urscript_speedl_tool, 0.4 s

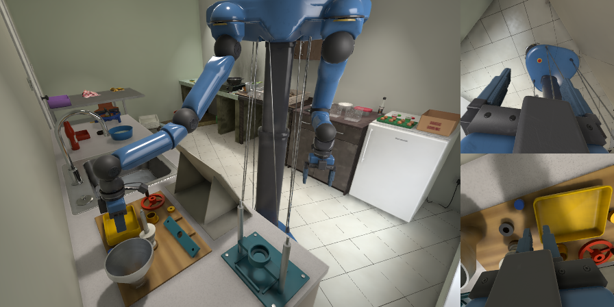R -379 549 543, -7 100 -2, -53 -2 85, 22. L 370 557 792, -2 99 -10, -98 0 21, 94. Base. Camera 634, -1 46 89, 100 2 0

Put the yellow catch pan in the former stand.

speedl(in_tool([0.000, 0.000, 0.015, 0.00, 0.00, 0.00]), a=5) # right
rq_move(196) # right
speedl(in_tool([0.000, 0.000, 0.000, 0.00, 0.00, 0.00]), a=5) # left
rq_move(0) # left
set_base([0.000, 0.000, 0.000])
